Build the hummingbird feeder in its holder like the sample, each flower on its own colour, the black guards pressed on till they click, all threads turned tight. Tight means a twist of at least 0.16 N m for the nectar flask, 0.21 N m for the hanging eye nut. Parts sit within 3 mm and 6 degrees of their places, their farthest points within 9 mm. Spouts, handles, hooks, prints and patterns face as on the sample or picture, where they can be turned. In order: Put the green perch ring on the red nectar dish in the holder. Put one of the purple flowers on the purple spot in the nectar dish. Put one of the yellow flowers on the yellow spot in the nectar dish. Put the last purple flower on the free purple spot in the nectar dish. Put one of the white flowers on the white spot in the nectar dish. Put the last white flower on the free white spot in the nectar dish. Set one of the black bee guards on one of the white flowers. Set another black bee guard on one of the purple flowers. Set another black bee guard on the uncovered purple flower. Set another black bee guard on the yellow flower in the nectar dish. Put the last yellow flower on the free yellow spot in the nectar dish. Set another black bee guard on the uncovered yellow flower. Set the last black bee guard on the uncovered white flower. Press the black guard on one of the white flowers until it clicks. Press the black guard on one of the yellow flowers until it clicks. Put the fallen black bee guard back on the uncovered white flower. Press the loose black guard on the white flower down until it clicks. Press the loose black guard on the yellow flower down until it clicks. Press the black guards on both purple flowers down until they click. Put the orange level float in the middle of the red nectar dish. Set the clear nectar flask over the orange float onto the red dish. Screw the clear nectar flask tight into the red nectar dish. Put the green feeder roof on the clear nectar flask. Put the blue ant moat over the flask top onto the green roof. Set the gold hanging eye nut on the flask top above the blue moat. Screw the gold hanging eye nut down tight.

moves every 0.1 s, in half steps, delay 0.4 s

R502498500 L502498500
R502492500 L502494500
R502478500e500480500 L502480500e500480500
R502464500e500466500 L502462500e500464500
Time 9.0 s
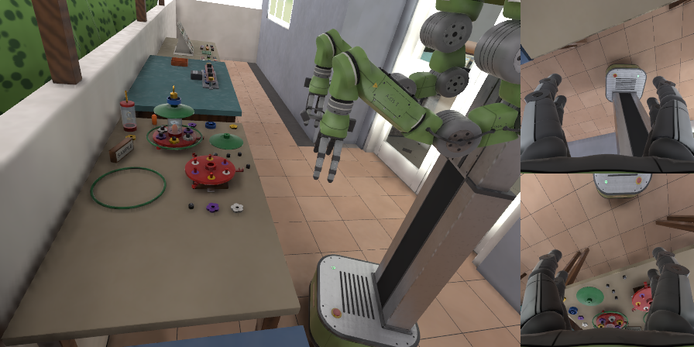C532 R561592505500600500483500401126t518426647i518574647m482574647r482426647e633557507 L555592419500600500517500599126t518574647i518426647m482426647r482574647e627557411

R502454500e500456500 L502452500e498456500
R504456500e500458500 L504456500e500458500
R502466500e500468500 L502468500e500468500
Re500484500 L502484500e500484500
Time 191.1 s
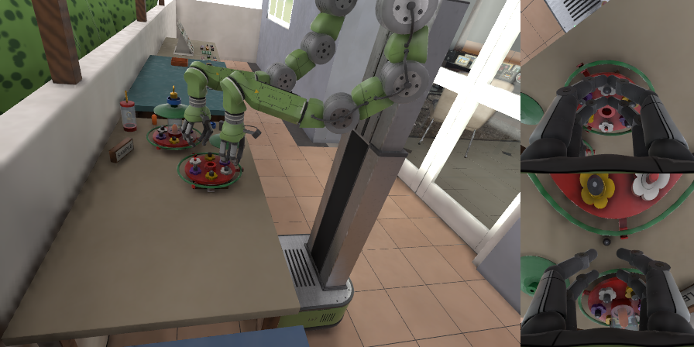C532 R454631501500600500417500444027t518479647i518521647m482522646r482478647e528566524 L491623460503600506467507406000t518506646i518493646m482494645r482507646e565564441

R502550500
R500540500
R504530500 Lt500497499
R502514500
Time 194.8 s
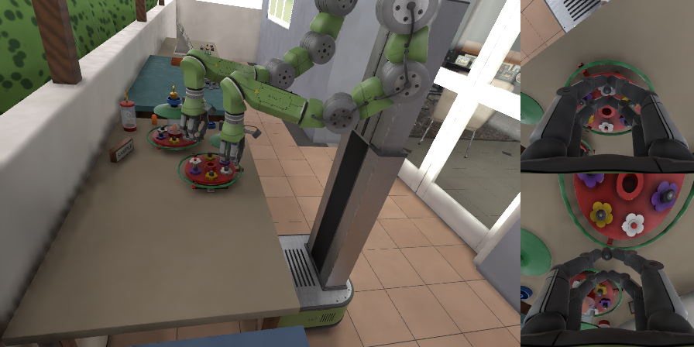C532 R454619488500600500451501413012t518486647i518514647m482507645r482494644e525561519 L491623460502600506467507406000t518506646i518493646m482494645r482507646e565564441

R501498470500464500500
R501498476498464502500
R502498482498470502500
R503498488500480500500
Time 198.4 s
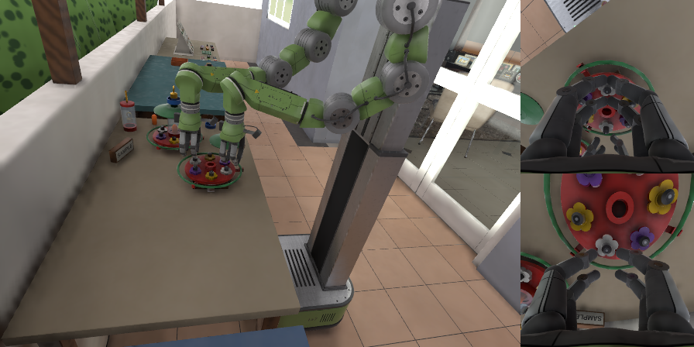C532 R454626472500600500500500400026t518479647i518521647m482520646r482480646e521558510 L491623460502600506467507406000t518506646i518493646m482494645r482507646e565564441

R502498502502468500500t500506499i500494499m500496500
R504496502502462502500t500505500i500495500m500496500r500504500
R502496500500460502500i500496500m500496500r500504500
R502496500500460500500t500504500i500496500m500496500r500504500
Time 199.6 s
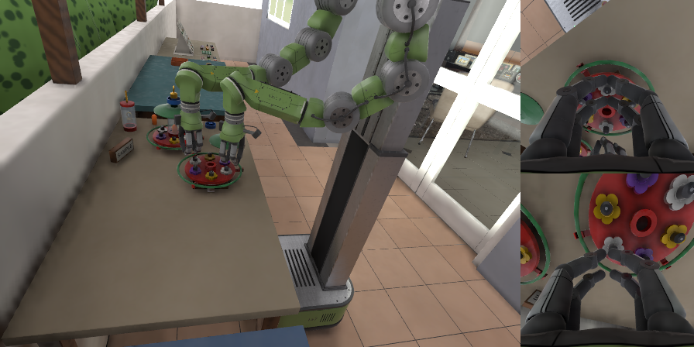C532 R454625473500600501558501419000t518493646i518508647m482510646r482490646e521556510 L491623460503600506467507406000t518506646i518493646m482494645r482507646e565563441

R502496502500460502500
R502496502500460502500r500505498
R502496500500460502500m500495498
R502498502500460500500
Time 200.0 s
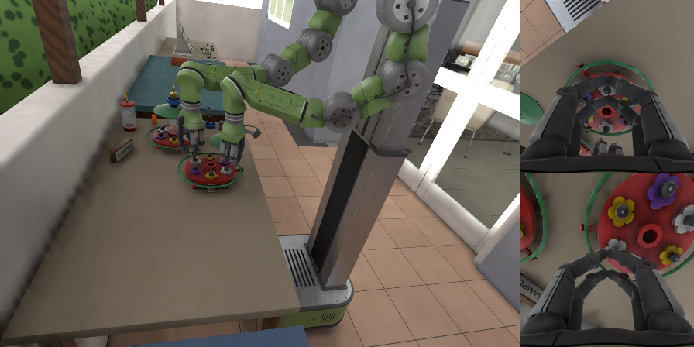C532 R454625473499600501577502436000t518494647i518507647m482507647r482492647e522556510 L491623460503600506467507406000t518506646i518493646m482494645r482507646e565563441

R502498502502458500500t500504498
R502496502502458502500
R504496502500460502500i500494497
R502498502500460502500r500504498
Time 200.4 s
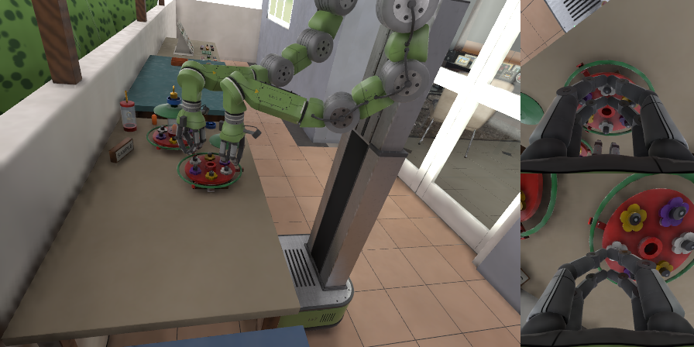C532 R454624473498600501592503460000t518494647i518506647m482506647r482493646e522556511 L491623460503600506467507406000t518506646i518493646m482494645r482507646e565563441

R502498502500460500500
R504498502500460500500t500503498
R502496502500460502500
R502498502500460502500m500496498
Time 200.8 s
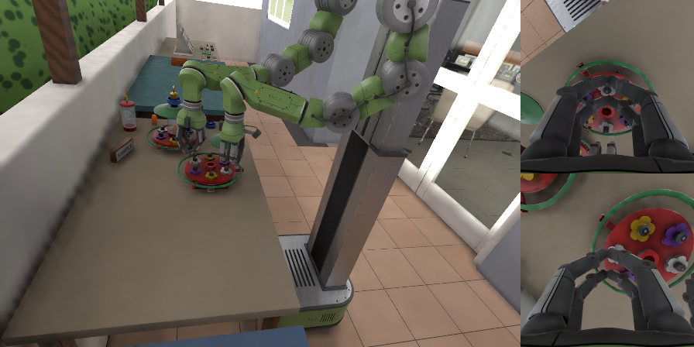C532 R454624473497600500599503489000t518494647i518506647m482506647r482493646e523556511 L491623460503600506467507406000t518506646i518493646m482494645r482507646e565563441

R502498500500460502500i500495498
R502498502500460500500
R502498502500458500500
R502496502498460502500t500503498
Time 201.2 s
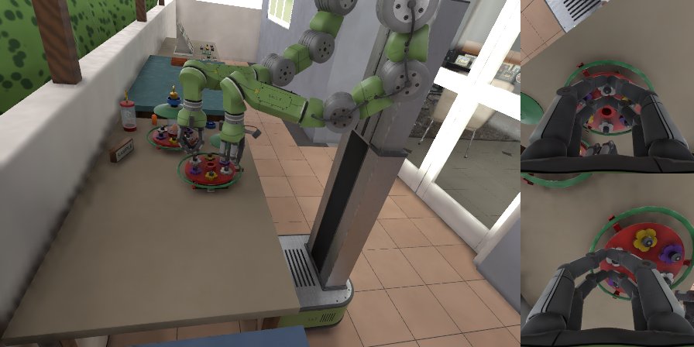C532 R454624474496600499598504521000t518494647i518506647m482506647r482493646e524556512 L491623460503600506467507406000t518506646i518493646m482494645r482507646e565563441

R502498500498460502500e500492502 Le498502500
R502498502500460502500
R502498502500460500500
R504498502500460500500i500496498
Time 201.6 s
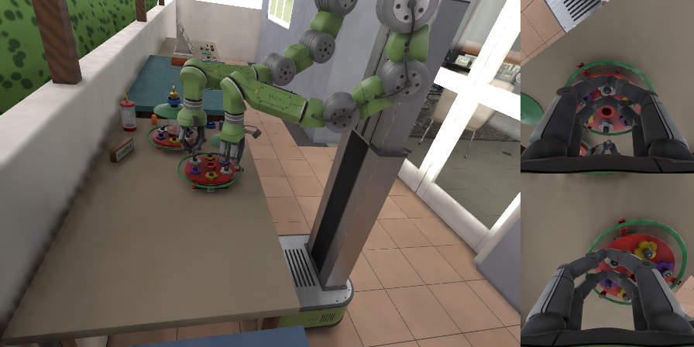C532 R454624474496600498589504545000t518494646i518506647m482506646r482493646e524556512 L491623460503600506467507406000t518506646i518493646m482494645r482507646e565563441

R502496500498460502500t500503499
R502498500498458502500r500503498
R502498502500458500500
R502498502500462500500
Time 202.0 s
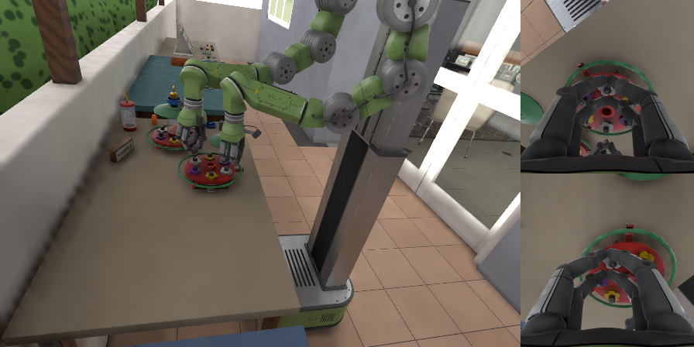C532 R454624474496600496572505569000t518493646i518506647m482506646r482493646e524555513 L491623460503600506467507406000t518506646i518493646m482494645r482507646e565563441

R502498500500468500500
R502498500498476500500m500497498
R502498500
R502500502500496500500
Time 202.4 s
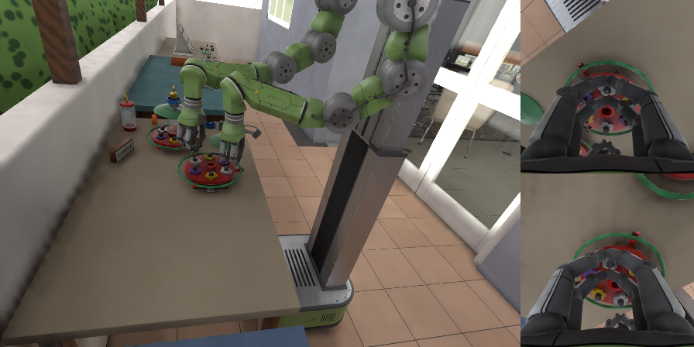C532 R454623474497600495549506587000t518493646i518506646m482506646r482493646e524554514 L491623460503600506467507406000t518506646i518493646m482494645r482507646e565563441

Rt500502499
R502498500
R504500500 L502500500
R504510500500500502500 L502510500
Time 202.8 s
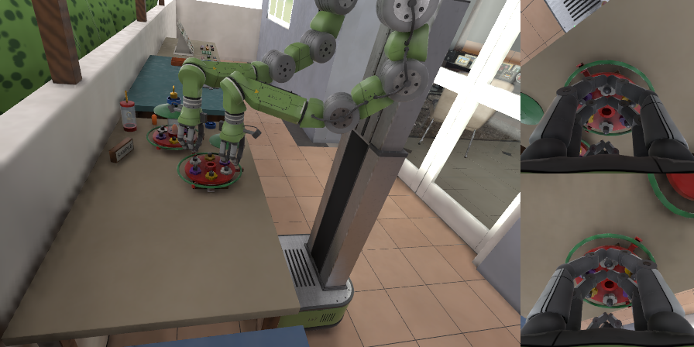C532 R454623474498600493533507594000t518493646i518506646m482506646r482493646e523553514 L491623460503600506467507406000t518506646i518493646m482494645r482507646e565563441

R504522502 L504522500502500500500
R502524502 L504524500
R502518502 L502520500
R502514500 L500516502
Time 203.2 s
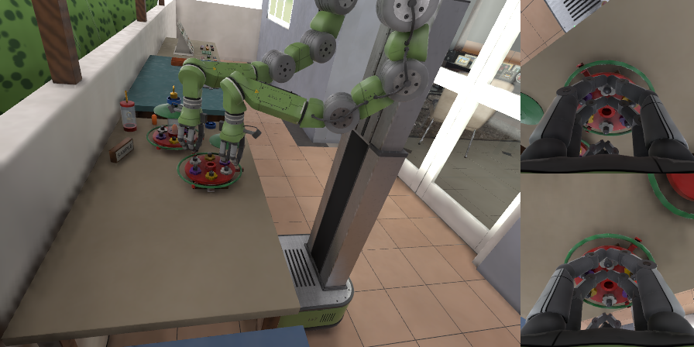C532 R454624474498600494533507594000t518493646i518506646m482506646r482493646e523554514 L491624460503600506467507406000t518506646i518493646m482494645r482507646e565563441

R502514500 L502518502
R502512500 L502520500
R502514502 L504526500
L502534500
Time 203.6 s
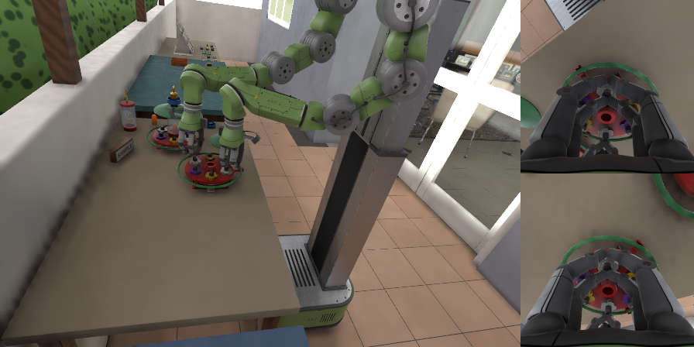C532 R454628474498600494533507594000t518493646i518506646m482506646r482493645e523555514 L491628460503600507467508406000t518506646i518493646m482494645r482507646e566565441

Rr500503500 L502538500
hold
R500516500
R500520500i500497498 L504528500
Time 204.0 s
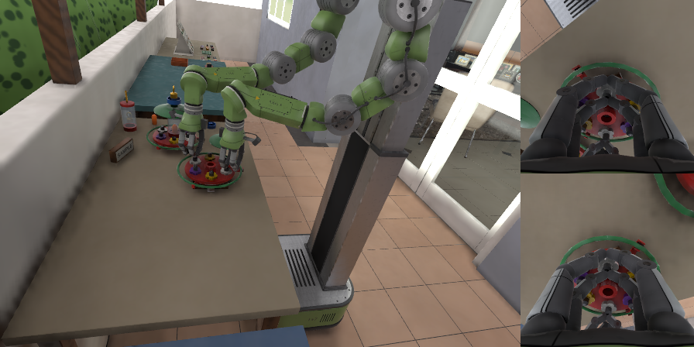C532 R454628474497600493533507594000t518493646i518506646m482507645r482493645e523555513 L491629460501600507467507406000t518506646i518493646m482495644r482508645e565565441

R500528502m500495499 L504520500r500494500
R500534502 L504512500m500502502
R502540502 L504508498
R502540504
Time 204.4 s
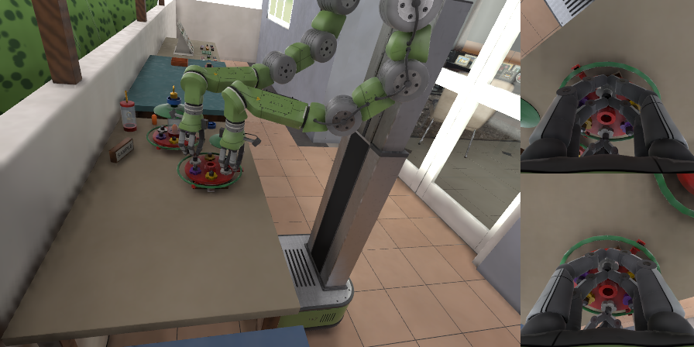C532 R454628474497600493533508594000t518493646i518506646m482507646r482494645e523555513 L491629460499600508467507406000t518506646i518493646m482495642r482509645e566565441

R502538504 L502510498
R502528504 L500508498
R502516504r500503501 L500502498
R502500504 L500494498
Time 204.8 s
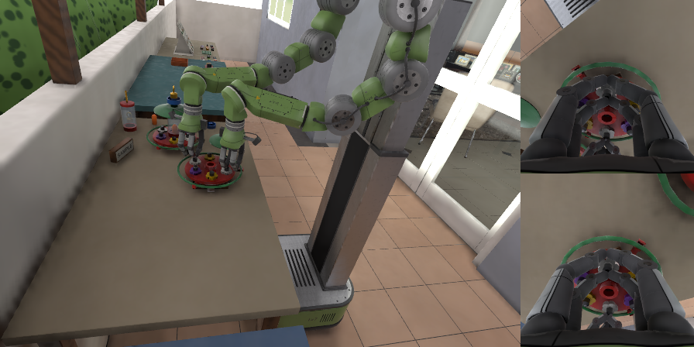C532 R454629474498600492533508594000t518493646i518506646m482508645r482495644e522554513 L491629461501600507467507406000t518506646i518493646m482496644r482509646e566565441

R502486504m500494499 L500486500
R502472502 L502472500
R504462502 L506464503
R506470501 L506474503
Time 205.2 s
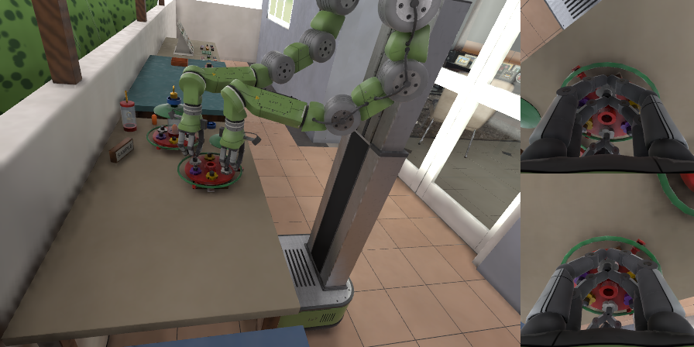C532 R454629474498600493532507594000t518493646i518506646m482507646r482494645e522554513 L491629460502600507467507406000t518506646i518493646m482495645r482508646e565565441

hold
R502498500
L500500500
hold
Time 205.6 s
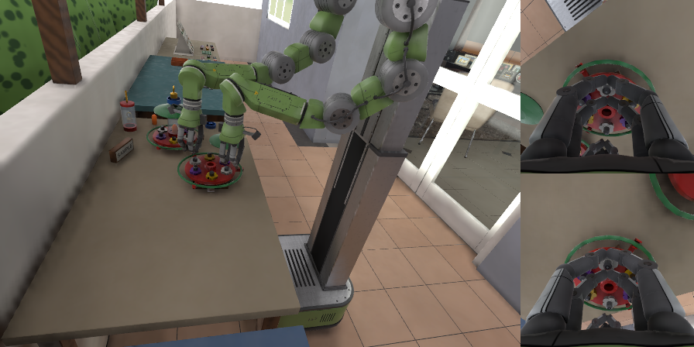C532 R454624474498600493533507594000t518493646i518506646m482506646r482494646e524554514 L491623460502600507467507406000t518506646i518493646m482495645r482507646e566564441

hold
R505498507500512500500 L501500494498510502500
R509498513500524500500r500503498 L498500486498522502500
R512500519500534500500 L492500479498534502500
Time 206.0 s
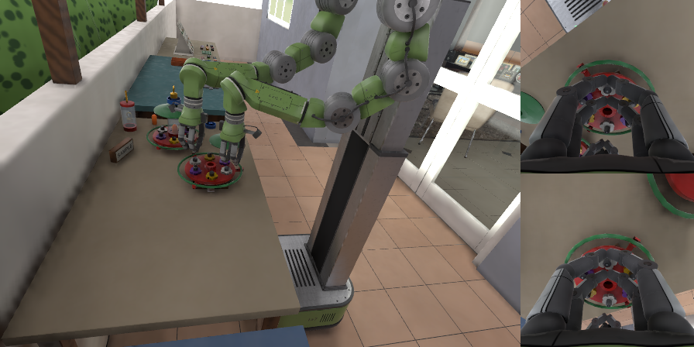C532 R454623474498600494533507594000t518493646i518506646m482506646r482494646e524554514 L491623460502600507467507406000t518506646i518493646m482495646r482507646e566563441

R516502524502538498500m500496498 L488500479498538502500r500496498
R516500524502540498500i500496499 L484500478496540502500
R518500524502540498500 L484500478496540502500
R520498520502540498500 L484498480498540502500
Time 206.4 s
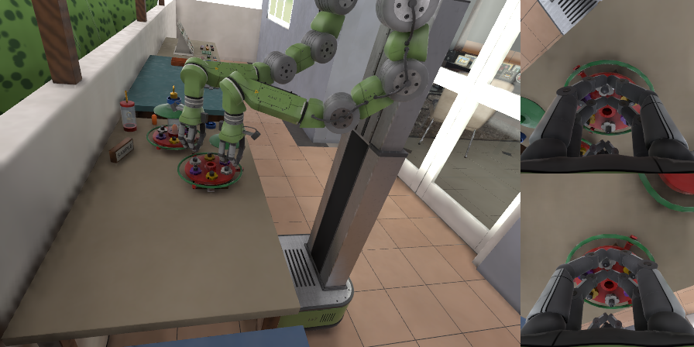C532 R455623476497600494543507590000t518493646i518506646m482506646r482494646e525554515 L491623458503600506458506410000t518506646i518493646m482495646r482507646e565563441

R522498520502540498500 L484500480498540502500
R522500518502540498500 L482498482498540504500m500502499
R524500517502540496500 L482498484498540504500
R525498515502540496500 L479498486498540504500
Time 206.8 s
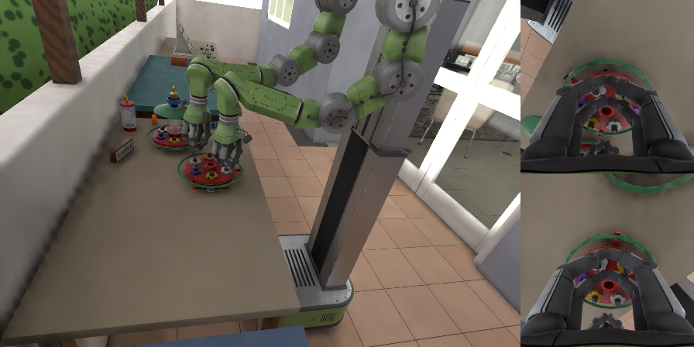C532 R458623481497600496566505575000t518493646i518506646m482506646r482493646e529557517 L487623454503600503434504425000t518506646i518493646m482495646r482507646e562564441

R527500513502540496500 L477500487498540502500
R525500511502540498500r500503499 L477500489500540502500
R525500509500538498500 L477498491500538504500
R523500507500532498500 L481498494500532504500
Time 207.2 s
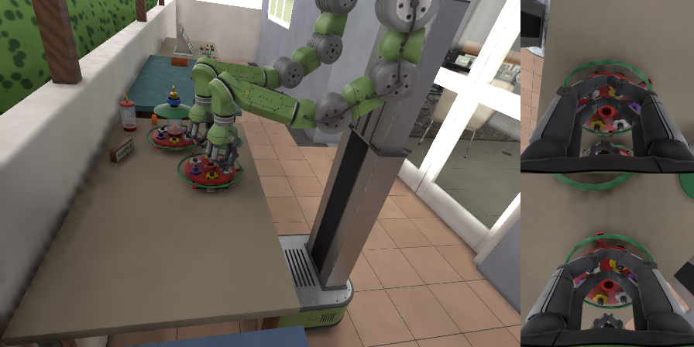C532 R462623484498600498585503553000t518493646i518506646m482506646r482493646e533559519 L483623450502600501415502447000t518506646i518493646m482494646r482507646e559564441

R519500506500526498500 L486498497500524502500
L494498499500514502500
L500500500t500497499
R502498500
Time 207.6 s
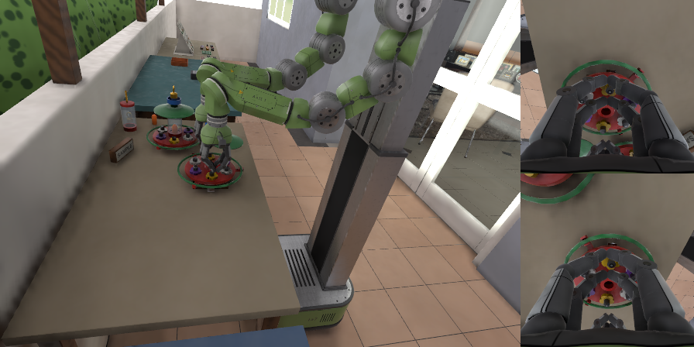C532 R467623486499600499596501527000t518493646i518506646m482506646r482493646e537561521 L478623448500600500404501472000t518506646i518493646m482494646r482507646e555564441

hold
R502500500 L502500500
R502512500500500498500 L504510500
R502522498 L504520500498500500500
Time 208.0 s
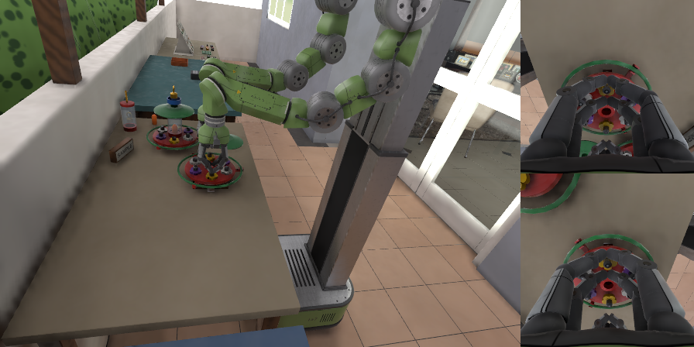C532 R469623487499600500598501519000t518493646i518506646m482506646r482493646e538561522 L476623447500600500402500481000t518506646i518493646m482494646r482507646e553564441

R502524498 L502524500t500498499
R502518500 L500520500m500503499
R502516500 L502518500
R502514500 L504516500
R502512500 L504520500
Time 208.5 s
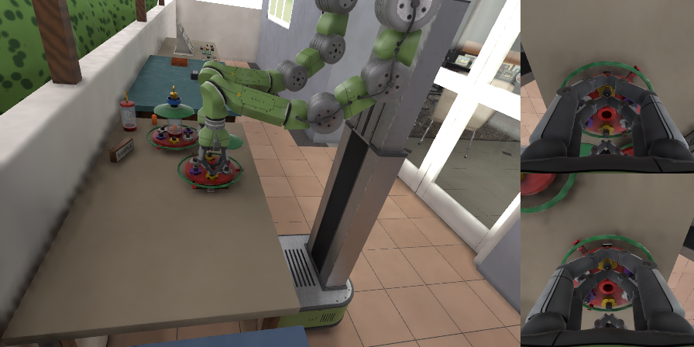C532 R469626487500600500598500519000t518493646i518506646m482506646r482493646e538562522 L477626447500600500402500481000t518506646i518493646m482494646r482507646e554565441

R502514502 L504528500
R502516502 L502534500
R502516500502502498500 L504538500
L506538501498500496500
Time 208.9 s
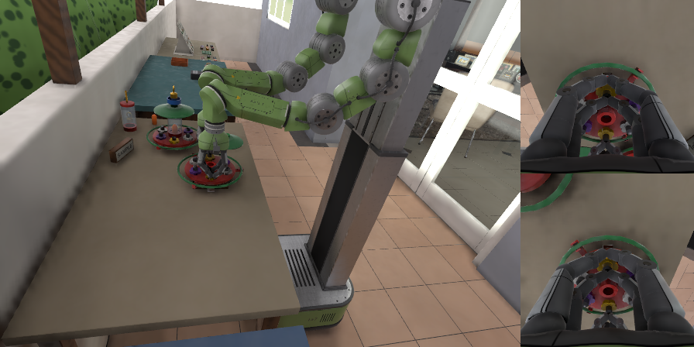C532 R469628486500600499598500519000t518493646i518506646m482507646r482494645e537562521 L476629447499600500402499481000t518506646i518493646m482495645r482508646e553565441

L506536501m500501502
R500522502 L506528501
R500528502 L506520501
R500536502 L506512501
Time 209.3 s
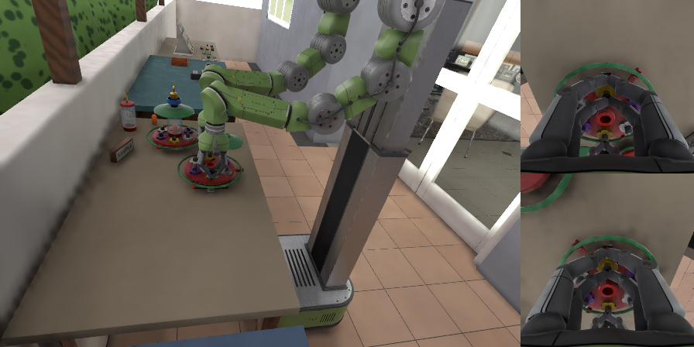C532 R469628486499600499598501518000t518493646i518506646m482507646r482494645e537562521 L476629447497600501402498481000t518506646i518493646m482496642r482509645e553566440

R502540502 L504508500r500494499
R504540502r500502501 L502508500
R504538502
R506528503m500492500 L498506500
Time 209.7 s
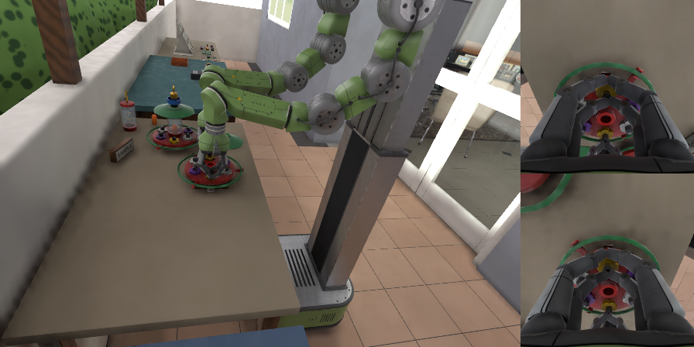C532 R469629486499600499598501518000t518493646i518506646m482508645r482495644e537563521 L476629447498600501402498481000t518506646i518493646m482497643r482509646e553566440

R506514503 L498502500
R506500503r500502501 L498494500
R504486500 L500484500
R504472500 L502472500
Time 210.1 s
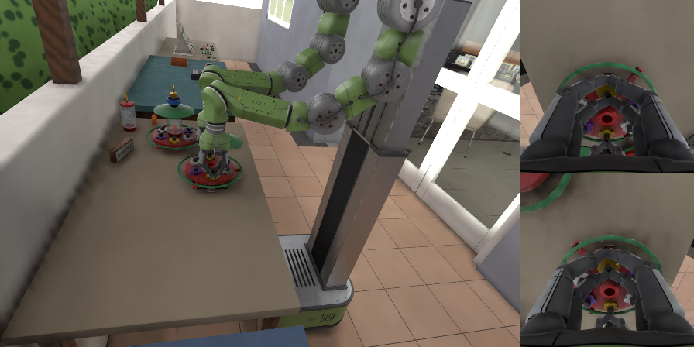C532 R468629486500600498598501518000t518493646i518506646m482509645r482496643e537563521 L477629448499600500402499481000t518506646i518493646m482497644r482509646e553565441

R504462500 L506464501m500502499
R506472503 L506474501
L504488500
hold
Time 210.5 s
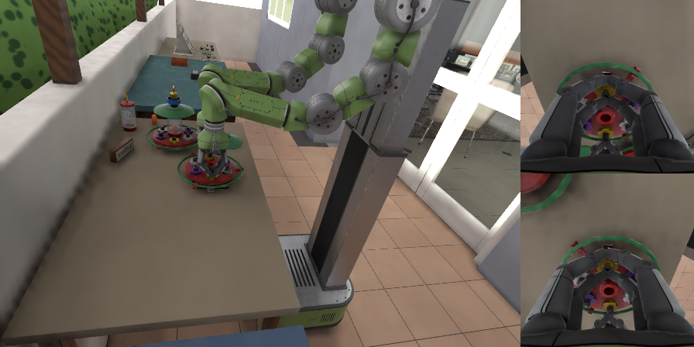C532 R468628486501600500598499518000t518493646i518506646m482507646r482494646e537563521 L476627447500600500402500481000t518506646i518493646m482495645r482508646e553565441

hold
hold
hold
hold
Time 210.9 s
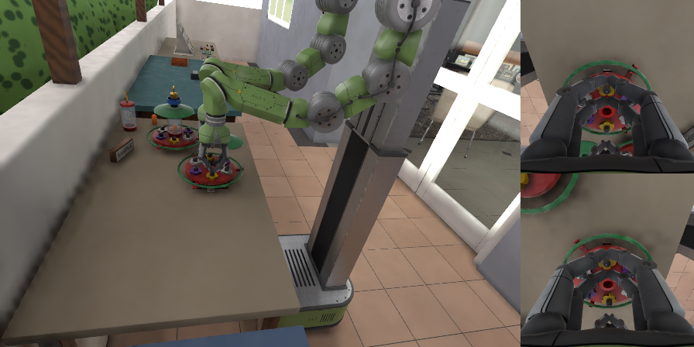C532 R469623487500600500598500518000t518493646i518506646m482506646r482494646e538561522 L477623447500600500402500481000t518506646i518493646m482494645r482507646e554564441

R504500500
R502500500
hold
hold
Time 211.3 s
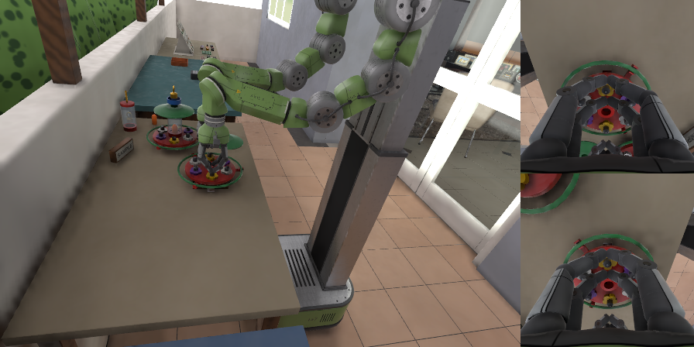C532 R469623487501600500598499518000t518493646i518506646m482506646r482494646e537561521 L476623447500600500402500481000t518506646i518493646m482494645r482507646e553564441

hold
R510500503500510500500 L494500501500506500500
R520500504500520500500 L486500500500514502500
R526500503500532498500m500496498r500503499 L482500500500520502500
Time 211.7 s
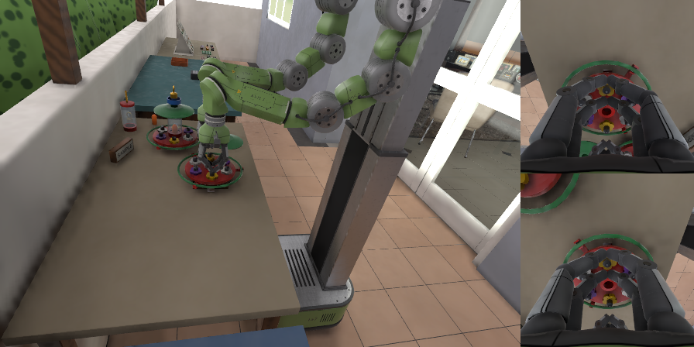C532 R469623487500600500598500518000t518493646i518506646m482506646r482494646e537561521 L477623447500600500402500481000t518506646i518493646m482494645r482507646e554564441

R526498501500538498500 L480500500500524502500
R528500501500540498500 L476498501500524504500
R528500499500540498500 L478498502502524504500
R531500495498540496500 L477498504502524504500
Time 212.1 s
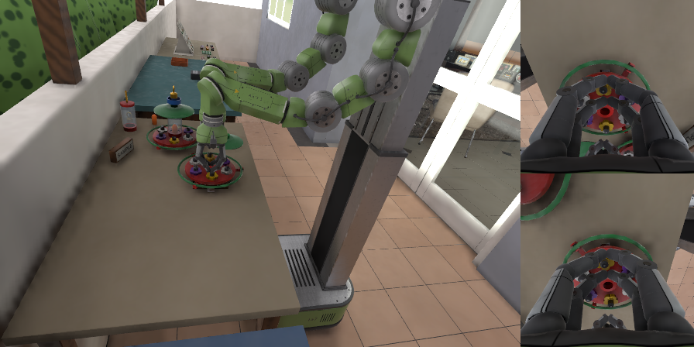C532 R471623487501600500600499509000t518493646i518506646m482506646r482494646e539562522 L474623447499600500401499487000t518506646i518493646m482494645r482507646e552564441

R529498493498540496500 L479500506500524502500
R527500493498540498500 L479498508500524504500
R527500491498540498500 L479498508500524504500
R527500489498540498500 L481500510502524504500
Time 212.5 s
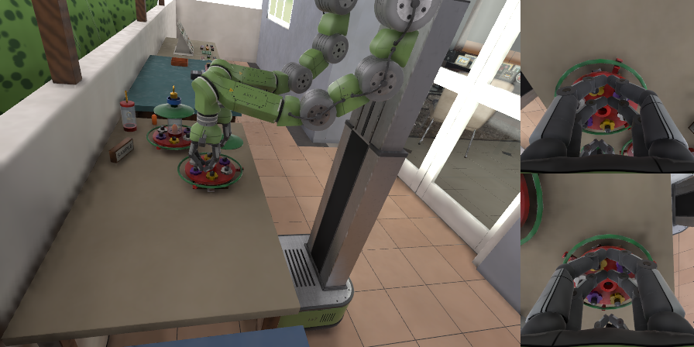C532 R476623487502600500598498480000t518493646i518506646m482506646r482494646e543563523 L469623448498600500400498504000t518506646i518493646m482494645r482507646e548563441

R526498487498540496500 L481498512502524502500
R524500484498540496500 L480498514502524502500
R522498484498538498500 L482498514500524504500
R520500486498532498500 L487500513500520504500
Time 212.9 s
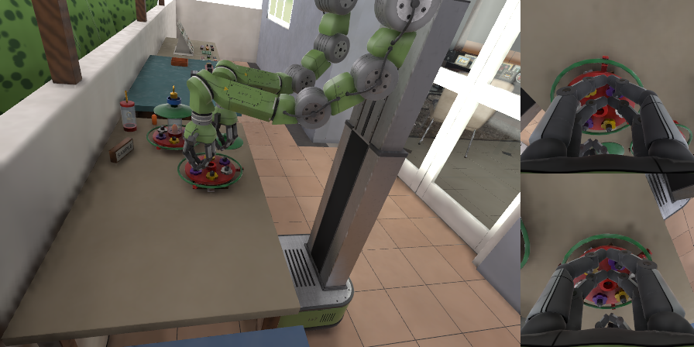C532 R482623485504600498588496453000t518493646i518506646m482506646r482494646e546565525 L464623449496600501402496522000t518506646i518493646m482494645r482507646e545562441

R515498490498524500500 L491498509500514502500
R509500495500514500500 L495498506500508502500
R504500498
hold
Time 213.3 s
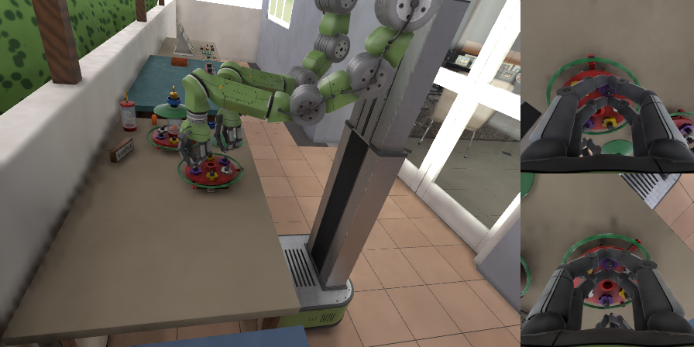C532 R486623482505600495572494431000t518493646i518506646m482506646r482494646e549566525 L460624452494600502408494538000t518506646i518493646m482494645r482507646e541561442

hold
R500510500 L504510498502500500500
R500522500498500500500 L506522497
R502524500 L506524497
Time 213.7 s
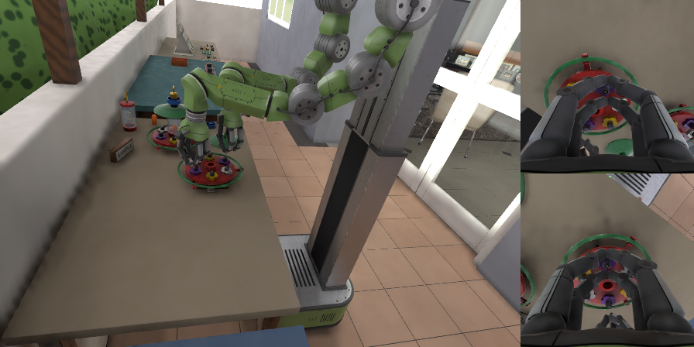C532 R487623481504600495566493425000t518493646i518506646m482506646r482494646e550567525 L459623453494600502410493543000t518506646i518493646m482494645r482507646e540561443

R502518500 L504518500
R502514500500500500500 L502516502
R502514500 L502518500500500500500
R502514502m500496498r500502499 L504522500m500503499
R502516502 L504530498
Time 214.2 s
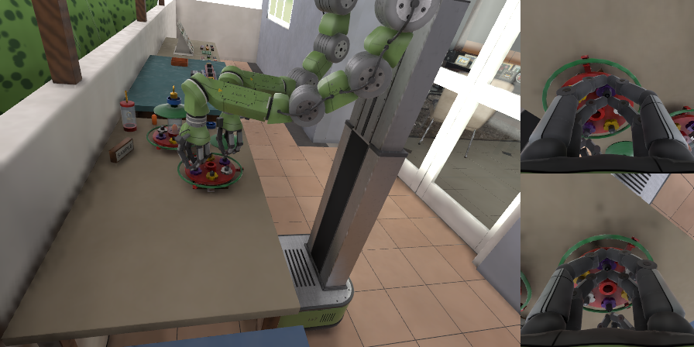C532 R487627481505600494566492425000t518493646i518506646m482506646r482494646e549568526 L460627452494600503410493543000t518506646i518493646m482494645r482507646e541562442

L504536498
L506540499
L506540499m500504500r500496500
R500516502
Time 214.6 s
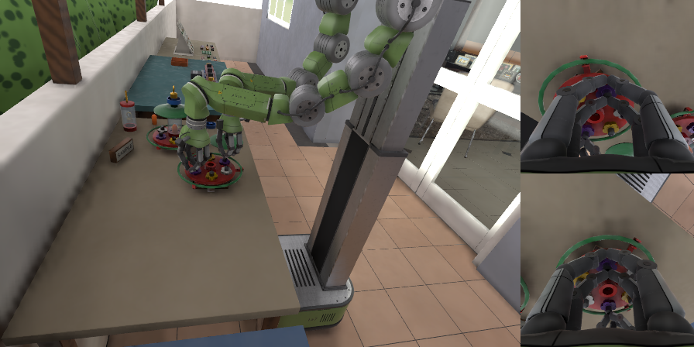C532 R487628480504600494566493425000t518493646i518506646m482507646r482494645e549568525 L459628453493600504410492543000t518506646i518493646m482494645r482507645e540562442

R500522502 L508532497r500495500
R500528502 L508522497
R500534504 L506516497m500505500
R500536504 L506512499m500504500
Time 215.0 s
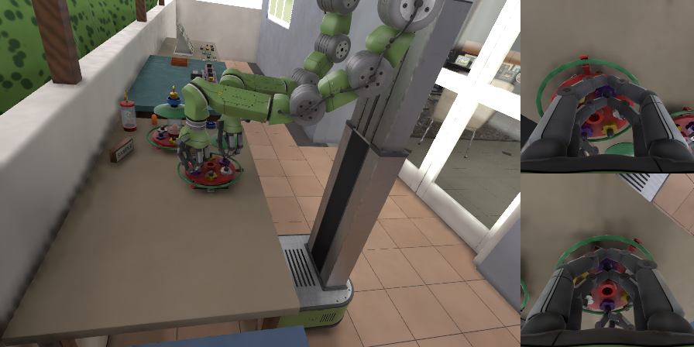C532 R487628480504600493566493425000t518493646i518506646m482507646r482494645e549568525 L459629453492600505410491543000t518506646i518493646m482493644r482507644e539562442

R502536504i500497498
R504530502m500490497 L504512498r500494499
R506518505r500496505 L504510498m500504499
R506506505 L504504500
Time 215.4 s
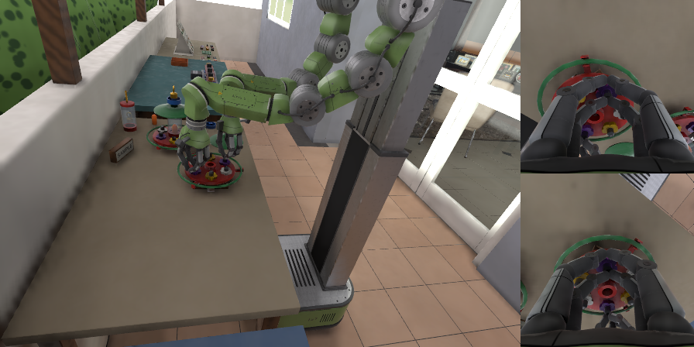C532 R487629480503600493566492425000t518493646i518506646m482510646r482497642e549569526 L459629453493600505410491542000t518506646i518493646m482494645r482508645e540562442

R506492505 L504496500
R506478503 L504488500
R504466502e496482498 L502474500e500500500
R504460502m500494498 L504464502
